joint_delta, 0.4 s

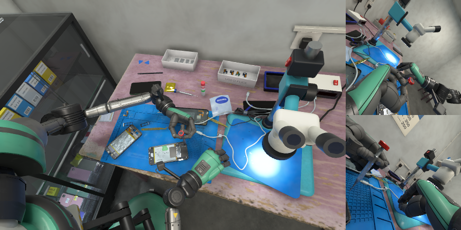R joints 28 13 -63 97 -42 -53 67, 514 85 48, 61 10 -79, 76 24 61, 0, tips 14 39 124, 21 48 125, 4 50 125, -12 51 122, -28 53 109. L joints 20 44 -22 77 133 -74 -15, 434 182 95, -48 -87 -14, -88 48 2, 0, tips 17 -37 105, 19 -54 108, 6 -46 62, -10 -43 56, -22 -42 51. Torso joints 246. Camera 362 -77 694, 13 52 -84, 88 -45 -15

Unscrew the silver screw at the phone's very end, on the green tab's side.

R500500500500500500500501t501503499i500501500m500500500r500500500l500501500 L659433416330449299472501t502484491i503515490m500500500r500500500l500500500
